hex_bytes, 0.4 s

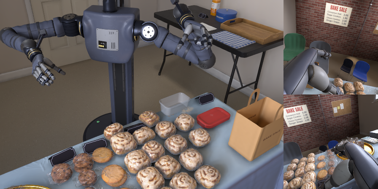R -348 548 961, 80 54 -26, -10 -30 -95, 96, tips 15 -12 123, 21 106 124, 4 106 125, -13 107 122, -28 104 102. L 206 416 974, -27 58 -77, -82 28 50, 96, tips 15 12 123, 23 -106 124, 6 -106 125, -10 -40 67, -21 -39 60. Camera 835, 0 55 83, 100 -1 0

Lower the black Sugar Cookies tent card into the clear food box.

7DE7D180C7F587481706A80083D80E8007C080D8007BD8008007BD8008007E08138068128607F57E3862000800800800800800800800800800800800800800800800
